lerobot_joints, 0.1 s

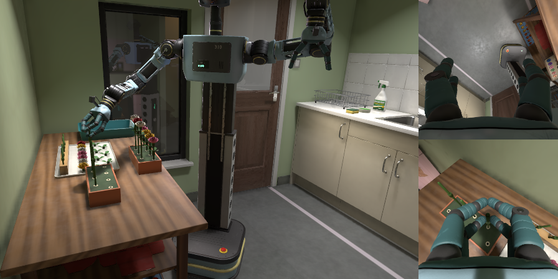R joints -2 48 -8 104 18 -48 128, 557 -408 244, 75 -16 -64, -20 -98 0, 0, tips 19 -8 131, 19 6 131, -19 10 131, -19 -11 131. L joints 127 79 -100 94 -81 116 -73, 406 450 547, 0 0 -100, 0 -100 0, 112, tips 19 66 131, 19 -66 131, -19 -66 131, -19 66 131. Torso joints 881. Base. Camera 1543 379 578, -93 -24 -29, -26 96 3
{"right_j1.pos": -2.2, "right_j2.pos": 47.6, "right_j3.pos": -8.4, "right_j4.pos": 103.5, "right_j5.pos": 17.6, "right_j6.pos": -47.7, "right_j7.pos": 128.5, "right_grip.pos": 0, "right_thumb_x.pos": 18.6, "right_thumb_y.pos": -7.7, "right_thumb_z.pos": 130.7, "right_index_x.pos": 18.6, "right_index_y.pos": 6.1, "right_index_z.pos": 130.8, "right_middle_x.pos": -18.6, "right_middle_y.pos": 9.5, "right_middle_z.pos": 131.3, "right_ring_x.pos": -18.6, "right_ring_y.pos": -10.6, "right_ring_z.pos": 131.0, "left_j1.pos": 127.1, "left_j2.pos": 79.4, "left_j3.pos": -100.1, "left_j4.pos": 94.4, "left_j5.pos": -80.8, "left_j6.pos": 115.7, "left_j7.pos": -73.4, "left_grip.pos": 100, "left_thumb_x.pos": 18.6, "left_thumb_y.pos": 66.1, "left_thumb_z.pos": 131.0, "left_index_x.pos": 18.6, "left_index_y.pos": -66.1, "left_index_z.pos": 131.0, "left_middle_x.pos": -18.6, "left_middle_y.pos": -66.1, "left_middle_z.pos": 131.0, "left_ring_x.pos": -18.6, "left_ring_y.pos": 66.1, "left_ring_z.pos": 131.0, "t1.pos": 881.0, "forward.pos": 0.0, "left.pos": 0.0, "turn_left.pos": 0.0}

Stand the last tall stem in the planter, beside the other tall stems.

{"right_j1.pos": -2.3, "right_j2.pos": 46.4, "right_j3.pos": -9.0, "right_j4.pos": 102.1, "right_j5.pos": 16.4, "right_j6.pos": -46.4, "right_j7.pos": 128.4, "right_grip.pos": 0, "right_thumb_x.pos": 18.6, "right_thumb_y.pos": -6.5, "right_thumb_z.pos": 130.2, "right_index_x.pos": 18.6, "right_index_y.pos": 3.7, "right_index_z.pos": 129.7, "right_middle_x.pos": -18.6, "right_middle_y.pos": 6.2, "right_middle_z.pos": 129.9, "right_ring_x.pos": -18.6, "right_ring_y.pos": -7.3, "right_ring_z.pos": 129.7, "left_j1.pos": 127.1, "left_j2.pos": 79.3, "left_j3.pos": -100.1, "left_j4.pos": 94.4, "left_j5.pos": -80.8, "left_j6.pos": 115.7, "left_j7.pos": -73.4, "left_grip.pos": 100, "left_thumb_x.pos": 18.6, "left_thumb_y.pos": 66.1, "left_thumb_z.pos": 131.0, "left_index_x.pos": 18.6, "left_index_y.pos": -66.1, "left_index_z.pos": 131.0, "left_middle_x.pos": -18.6, "left_middle_y.pos": -66.1, "left_middle_z.pos": 131.0, "left_ring_x.pos": -18.6, "left_ring_y.pos": 66.1, "left_ring_z.pos": 131.0, "t1.pos": 881.0, "forward.pos": -0.2, "left.pos": -0.1, "turn_left.pos": 0.0}
